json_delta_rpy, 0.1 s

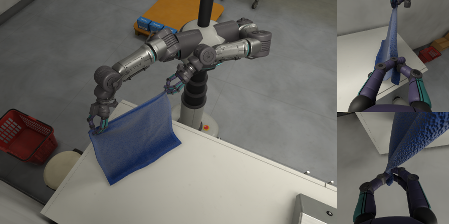R 347 -523 252, 42 -48 -77, 76 65 1, 0, tips 0 -10 95, 8 2 96, -8 0 96. L 270 -262 251, 24 -84 -48, -96 -27 -1, 0, tips 0 5 95, 8 13 90, -8 -4 97. Camera 735 -425 884, -51 18 -84, 33 94 0

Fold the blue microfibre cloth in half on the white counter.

{"right": {"position": {"x": -4.6, "y": -1.9, "z": 21.2}, "rotation": {"roll": -0.1, "pitch": 0.1, "yaw": 0.2}}, "left": {"position": {"x": -4.8, "y": -2.0, "z": 21.5}}}
